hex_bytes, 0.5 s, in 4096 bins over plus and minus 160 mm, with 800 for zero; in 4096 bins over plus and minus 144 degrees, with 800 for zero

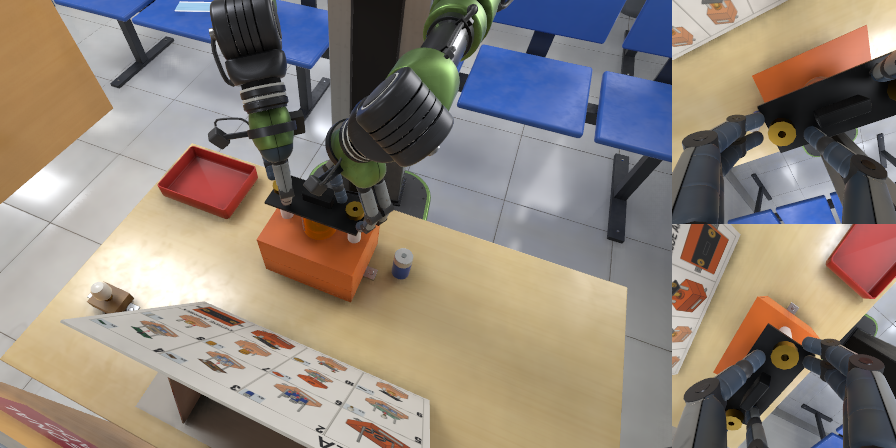R -96 506 429, 0 100 0, -29 0 96, 40, tips 0 -29 146, 12 28 146, -12 28 146. L 19 506 380, 0 100 0, -63 0 78, 43, tips 0 31 145, 12 -29 146, -12 -30 146. Base. Camera 693, -1 82 57, 100 2 0

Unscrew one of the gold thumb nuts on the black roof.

8067F57DD7FF7FF7F9F8D8009547748006F27AC8006F27AA7FA7F87BF8008017FDD4980075B7FA80088C80180089B801800800800
